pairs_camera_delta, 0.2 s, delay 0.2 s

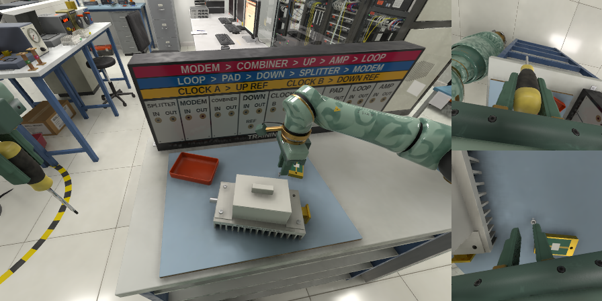R 174 52 553, 0 72 70, -3 -70 72, 20. L -327 28 297, 0 72 69, -16 -68 71, 29. Base. Head -7 44. Camera 492, 0 -72 -70

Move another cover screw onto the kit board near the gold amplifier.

R: position x=+1 y=-9 z=-93 rotation rx=-0.2 ry=+2.6 rz=+2.6 | L: position x=+0 y=+0 z=+0 grip=-29 | base forward=+0 left=+0 turn_left=+0.0
